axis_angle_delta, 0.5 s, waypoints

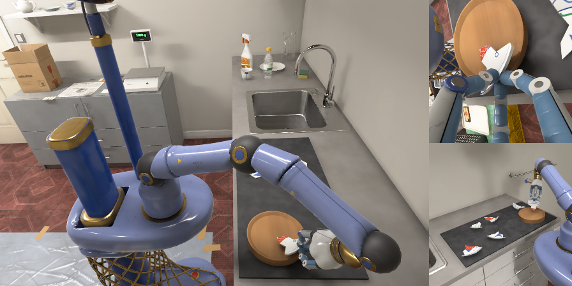R 499 -194 95, -33 53 -78, 51 -59 -63, 1, tips 0 -11 147, 5 5 146, -7 5 145. Base. Camera 325 -633 767, -9 81 -57, 100 5 -7

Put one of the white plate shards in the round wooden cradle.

position: 0.3 0.3 -2.4; rotation: 0.48 0.87 0.08 6.3; gripper: 0.0; thumb: 0.0 0.9 -0.4; index: -0.7 -0.6 -0.4; middle: 0.6 -0.4 -0.4
